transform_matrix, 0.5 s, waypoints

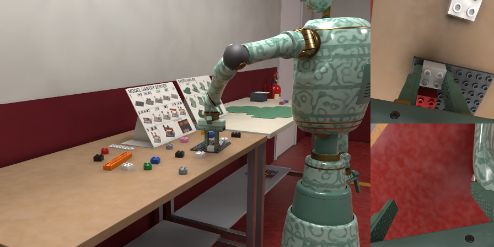R -33 -310 538, -26 -14 -96, 30 93 -21, 110. L 341 417 885, -1 0 -100, 96 29 -1, 30. Base. Camera -642 1717 1301, 65 -74 -19, -75 -66 -1
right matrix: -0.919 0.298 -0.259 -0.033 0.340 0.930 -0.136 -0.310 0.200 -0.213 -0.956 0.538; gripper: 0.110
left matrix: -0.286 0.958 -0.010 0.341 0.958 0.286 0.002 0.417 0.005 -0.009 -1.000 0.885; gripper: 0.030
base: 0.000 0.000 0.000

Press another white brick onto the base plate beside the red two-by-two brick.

right matrix: -0.919 0.298 -0.259 -0.033 0.340 0.930 -0.137 -0.310 0.200 -0.214 -0.956 0.538
left matrix: -0.285 0.958 -0.011 0.341 0.959 0.285 0.002 0.417 0.005 -0.009 -1.000 0.883; gripper: 0.045
